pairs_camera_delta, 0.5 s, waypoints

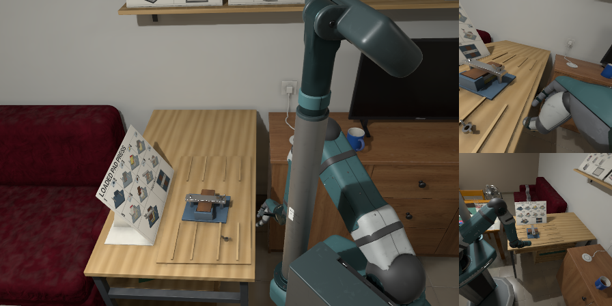R 111 248 1326, -46 63 62, 14 -63 76, 17, tips 15 25 124, 15 69 125, 6 44 74. Base. Camera 1099, -4 -78 -63

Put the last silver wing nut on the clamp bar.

position x=+0 y=+0 z=+0 rotation rx=+0.0 ry=+0.1 rz=+0.0 grip=-1 thumb thumb_x=+0 thumb_y=+1 thumb_z=+0 index index_x=+0 index_y=+0 index_z=+0 middle middle_x=+0 middle_y=+0 middle_z=+0 | base forward=+41 left=+5 turn_left=+12.6
